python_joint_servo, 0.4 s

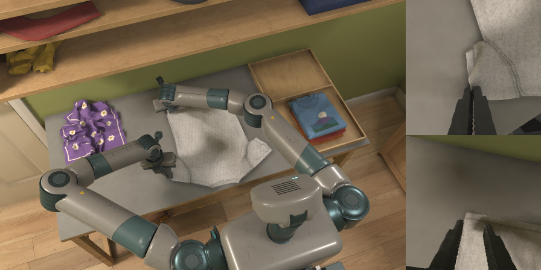R joints 87 -10 -96 51 -109 76 -117, 775 132 859, 35 -4 -93, 2 -100 5, 34. L joints 104 49 -124 121 94 -57 47, 487 221 824, -7 -19 -98, -31 -93 20, 4. Torso joints 650. Base. Camera -108 260 2191, 47 -15 -87, -31 -95 -1
right.servo_j([1.518, -0.170, -1.676, 0.884, -1.897, 1.326, -2.049])
right.gripper.move(0.034)
left.servo_j([1.819, 0.859, -2.161, 2.119, 1.649, -0.990, 0.829])
left.gripper.move(0.004)
torso.move(0.650)
base.move(0.000, 0.000, 0.000)

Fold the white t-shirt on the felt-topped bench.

right.servo_j([1.468, -0.224, -1.694, 0.753, -1.912, 1.265, -2.106])
left.gripper.move(0.006)
